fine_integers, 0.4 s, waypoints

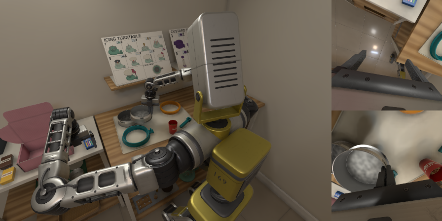R 548 -52 113, 4 4 -100, -69 -72 -5, 2. L 440 400 163, 0 0 -100, 0 -100 0, 110. Base. Camera -177 374 725, 65 -49 -58, -62 -79 -2
54827,-5223,11349,-28696,11505,-347,222,44033,39966,16306,31409,28,-42,11000,0,0,0

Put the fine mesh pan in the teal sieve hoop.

50894,1814,11129,-31242,3207,28,0,44030,39970,16277,31391,1,-73,11000,-9,-3,0
